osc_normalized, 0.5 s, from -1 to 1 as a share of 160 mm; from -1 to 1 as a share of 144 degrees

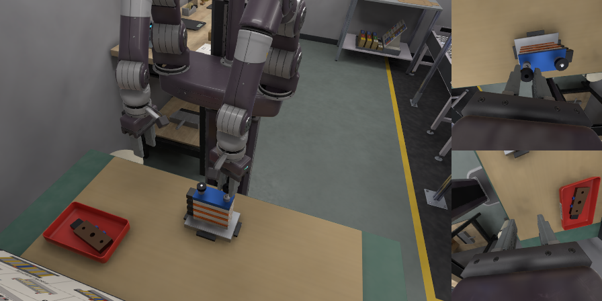R 399 -108 227, -1 -1 -100, 99 -12 -1, 44. L 425 153 191, 1 0 -100, -32 -95 0, 26. Base. Camera 926 283 784, -72 -21 -66, -32 94 6

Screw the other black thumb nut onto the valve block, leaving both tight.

[0.000, 0.000, 0.000, 0.000, 0.000, 0.000, 0.07, 0.006, -0.003, -0.022, 0.000, 0.000, 0.000, 0.64, 0.000, 0.000, 0.000]
